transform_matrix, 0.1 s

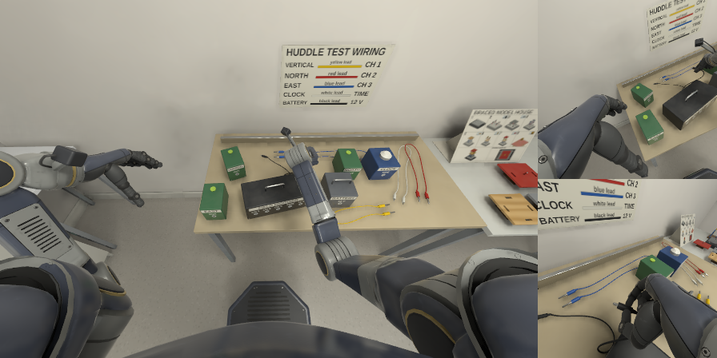R 628 -142 177, 37 22 -90, 51 -86 0, 1, tips 18 35 106, 19 56 108, 6 45 62, -10 43 55, -22 42 50. L 373 303 389, 0 -34 -94, -100 1 0, 96, tips 15 12 123, 21 -106 124, 4 -106 125, -13 -107 122, -28 -104 102. Base. Camera 107 0 766, 58 -1 -81, -2 -100 0
right matrix: 0.781 0.506 0.368 0.628 0.456 -0.863 0.217 -0.142 0.427 -0.002 -0.904 0.177; gripper: 0.001; thumb: 0.018 0.035 0.106; index: 0.019 0.056 0.108; middle: 0.006 0.045 0.062; ring: -0.010 0.043 0.055; little: -0.022 0.042 0.050
left matrix: -0.006 -1.000 0.000 0.373 -0.941 0.006 -0.339 0.303 0.339 -0.002 -0.941 0.389; gripper: 0.096; thumb: 0.015 0.012 0.123; index: 0.021 -0.106 0.124; middle: 0.004 -0.106 0.125; ring: -0.013 -0.107 0.122; little: -0.028 -0.104 0.102
base: 0.000 0.000 0.000

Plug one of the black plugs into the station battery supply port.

right matrix: 0.787 0.494 0.370 0.634 0.447 -0.869 0.212 -0.152 0.426 -0.001 -0.905 0.172; gripper: 0.000; thumb: 0.019 0.043 0.102; index: 0.020 0.048 0.104
left matrix: -0.006 -1.000 0.001 0.372 -0.941 0.005 -0.339 0.303 0.339 -0.003 -0.941 0.389
